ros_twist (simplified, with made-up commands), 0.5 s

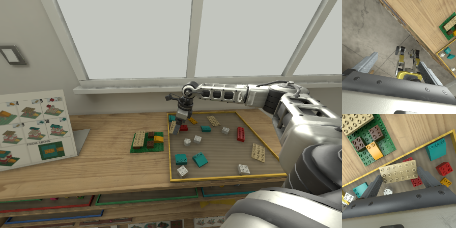R 478 -320 68, 18 19 -97, 73 -69 0, 95. L 338 221 397, 0 0 -100, 0 -100 0, 110. Base. Head -33 35. Camera 114 -48 459, 69 -45 -57, -54 -84 0

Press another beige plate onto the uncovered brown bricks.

right_twist: {linear: {x: 0.049, y: 0.209, z: -0.002}, angular: {x: 0.01, y: -0.01, z: 0.40}}
right_gripper: {position: 0.085}
left_twist: {linear: {x: 0.000, y: 0.000, z: 0.000}, angular: {x: 0.00, y: 0.00, z: 0.00}}
left_gripper: {position: 0.110}
cmd_vel: {linear: {x: 0.000, y: 0.000}, angular: {z: 0.000}}
head: {pan: 0.00, tilt: 0.00}
